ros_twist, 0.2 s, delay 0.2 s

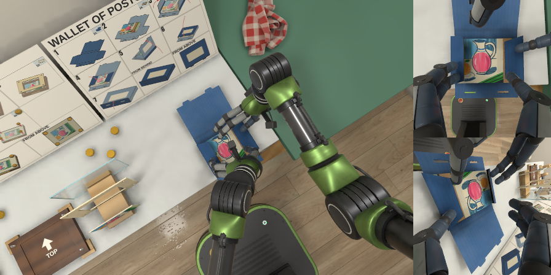R 515 -121 73, -14 70 -70, 13 71 69, 95, tips 0 -57 145, 12 55 147, -12 56 147. L 452 -80 50, 45 -1 -89, -8 -100 -3, 85, tips 0 52 146, 12 -51 147, -12 -48 147. Base. Camera 386 35 944, 17 -9 -98, -50 -87 0

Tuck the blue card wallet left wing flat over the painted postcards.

right_twist: {linear: {x: 0.000, y: -0.002, z: 0.000}, angular: {x: 0.00, y: 0.00, z: 0.00}}
right_gripper: {position: 0.104}
right_thumb: {thumb_x: 0.000, thumb_y: 0.000, thumb_z: 0.000}
right_index: {index_x: 0.000, index_y: 0.000, index_z: 0.000}
right_middle: {middle_x: 0.000, middle_y: 0.000, middle_z: 0.000}
left_twist: {linear: {x: 0.000, y: -0.002, z: -0.013}, angular: {x: 0.01, y: 0.00, z: 0.00}}
left_gripper: {position: 0.085}
left_thumb: {thumb_x: 0.000, thumb_y: 0.000, thumb_z: 0.000}
left_index: {index_x: 0.000, index_y: 0.000, index_z: 0.000}
left_middle: {middle_x: 0.000, middle_y: -0.008, middle_z: -0.001}
cmd_vel: {linear: {x: 0.000, y: 0.000}, angular: {z: 0.00}}
